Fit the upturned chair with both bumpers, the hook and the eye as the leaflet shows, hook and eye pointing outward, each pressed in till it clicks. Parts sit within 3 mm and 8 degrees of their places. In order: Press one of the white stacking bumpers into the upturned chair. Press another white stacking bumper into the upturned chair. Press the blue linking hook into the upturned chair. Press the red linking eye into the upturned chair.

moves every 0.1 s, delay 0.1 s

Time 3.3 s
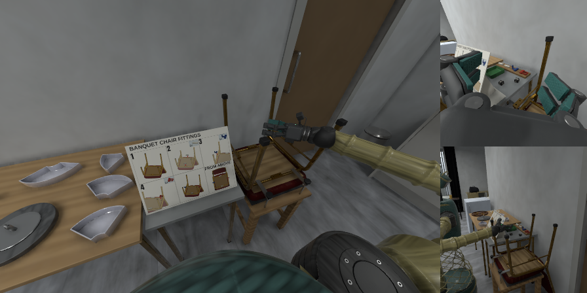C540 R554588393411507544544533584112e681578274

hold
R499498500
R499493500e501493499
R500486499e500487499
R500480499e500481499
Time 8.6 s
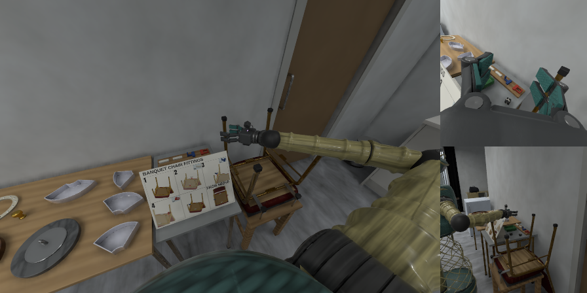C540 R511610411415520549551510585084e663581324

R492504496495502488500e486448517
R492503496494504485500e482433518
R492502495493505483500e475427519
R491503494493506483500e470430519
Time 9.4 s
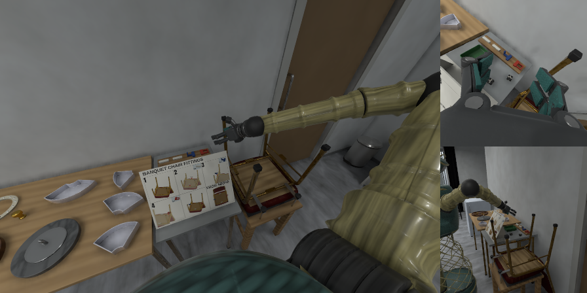C540 R501614408441561552567501575084e641531341

R459512507496510493500e434472539
R455514509497511496500e434484539
R451515512498511498500e433495539
R448517512499510500500e434502536
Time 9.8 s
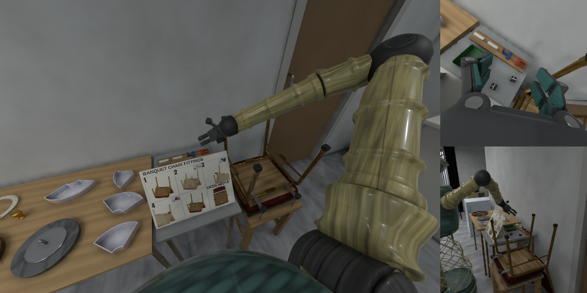C540 R483620412455569556578499563084e613517357

R448517512501508501500e437508532
R449517512502508501500e439512529
R450518513502507501500e440514525
R451519513502506502500e442515520
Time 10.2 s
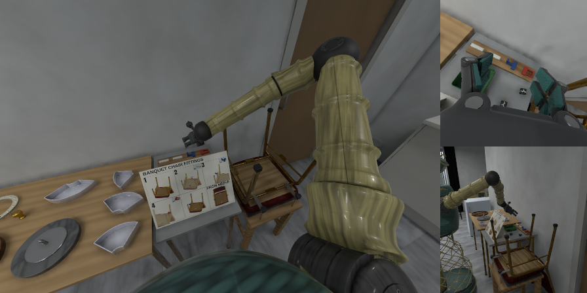C540 R460628417463569562585499552084e583520371

R451519513502506502500e443518517
R451520513502506501500
R452521513503505501500
R452522512503504501500
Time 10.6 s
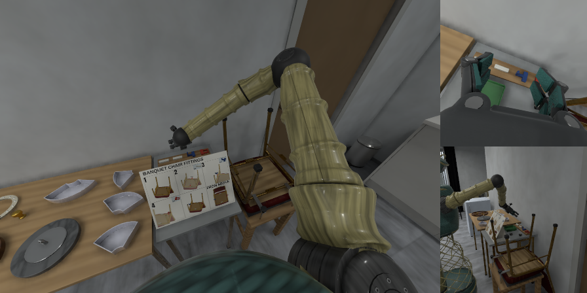C540 R438637422468567567590499544084e557526379

R454523512502504501500
R454524512502503501500
R455527511502503501500e447523500
R457529510e446521496
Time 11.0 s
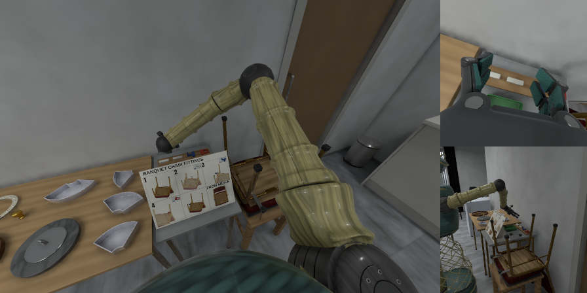C540 R417649426471566570592499538084e533537382

R462529509501502501500
R474527508
R486522507
R496511505
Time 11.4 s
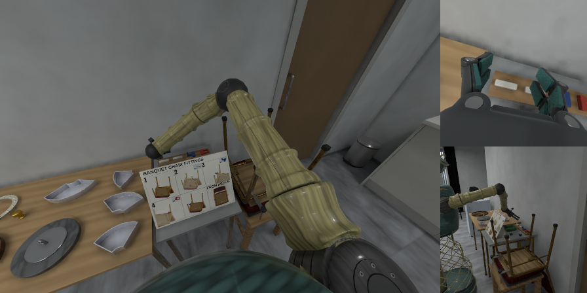C540 R402662428473565571593500536084e513548380

R501502502501500500500
hold
hold
R501499502
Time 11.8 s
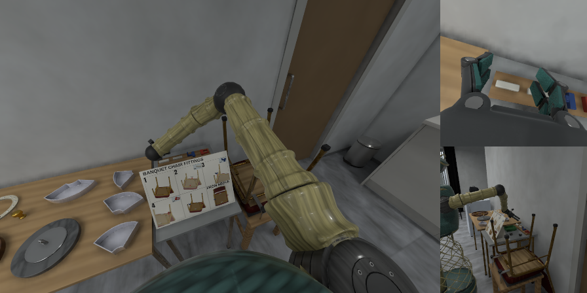C540 R402663429473565571593500536084e511551380

hold
R501498502
hold
hold
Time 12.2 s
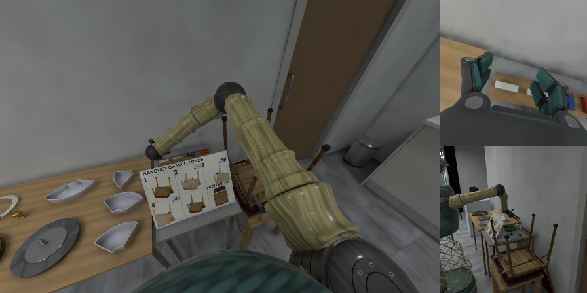C540 R402663430473565571593500536084e512551380

hold
R500511500
R500522501501499500500
R500528501
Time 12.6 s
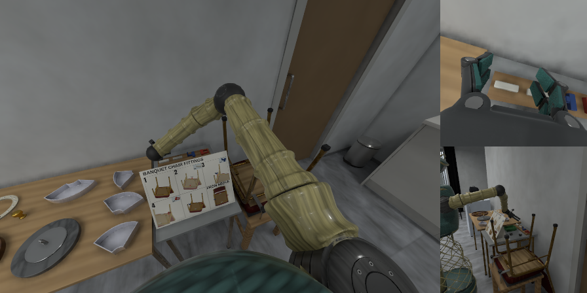C540 R402666430473564571593500536084e511552380

R500527500
R500522499
R500518499
R500512499
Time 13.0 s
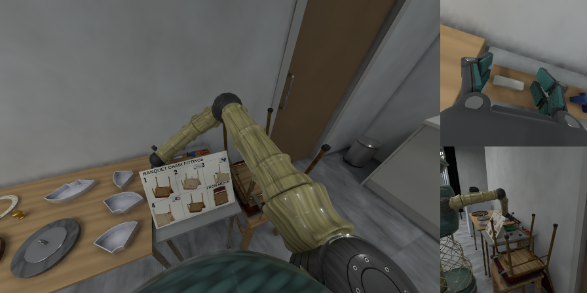C540 R402677430472564572593499536084e509561381

R500507499
R500502500
hold
hold
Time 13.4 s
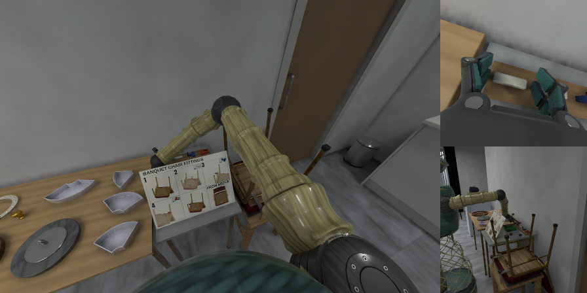C540 R402680430472564572593500536084e509564381

R500500500500500500473
hold
hold
hold
hold
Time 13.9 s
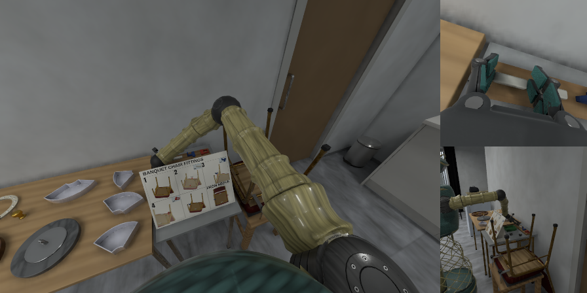C540 R402680430472564572593500536067e509564381

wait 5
R499500498
hold
hold
hold
R500494500
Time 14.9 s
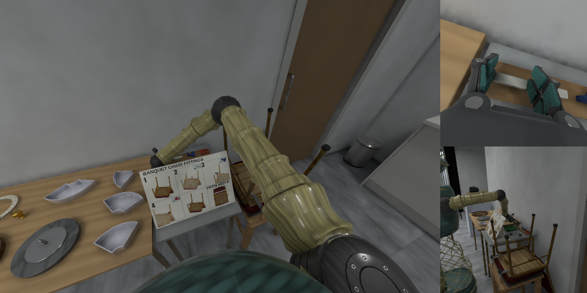C540 R402680430472564572593500536067e509564381

R500488500
R499481502
R498478504e501482498
R497478506
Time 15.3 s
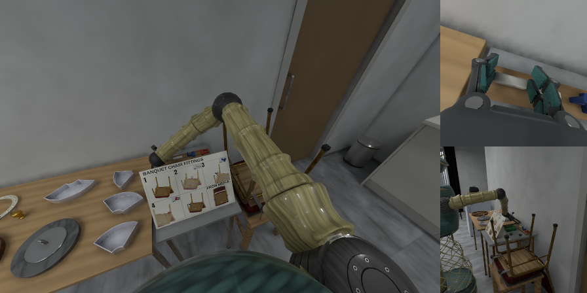C540 R402674431472564572593500536067e510561381

R497480506
R499488504
hold
hold
